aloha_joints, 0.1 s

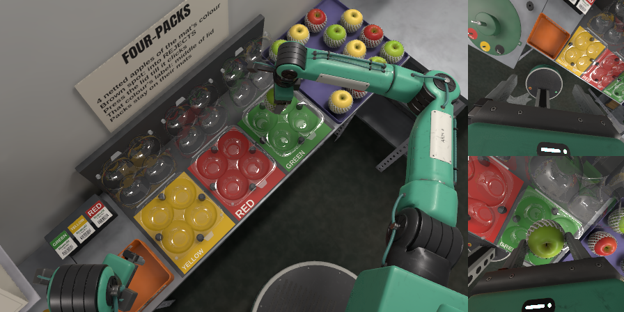R joints 12 77 -7 104 78 -95 -7, 484 -561 135, 6 0 -100, 38 -92 2, 75. L joints 113 25 -87 88 -69 103 -113, 575 73 406, 0 0 -100, 0 -100 0, 110. Torso joints 677. Base. Camera 380 -12 1193, 13 -29 -95, -92 -40 0
[1.972, 0.428, -1.518, 1.544, -1.207, 1.793, -1.975, 1.00, 0.218, 1.342, -0.125, 1.817, 1.362, -1.656, -0.122, 0.68, 0.677, 0.000, 0.000, 0.000]

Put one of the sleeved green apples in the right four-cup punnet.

[1.972, 0.429, -1.517, 1.544, -1.206, 1.793, -1.976, 1.00, 0.342, 1.250, -0.260, 1.812, 1.279, -1.670, -0.081, 0.65, 0.677, 0.000, 0.000, 0.000]
